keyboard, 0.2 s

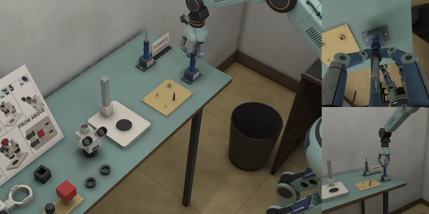R 167 1234 1481, -1 100 0, 100 1 4, 15, tips 0 -14 146, 14 9 146, -13 7 146. Camera 2156, 2 72 69, 100 -3 0

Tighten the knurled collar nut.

> e18 x14 thumb 0 -10 5 index 12 7 7 middle -12 7 8
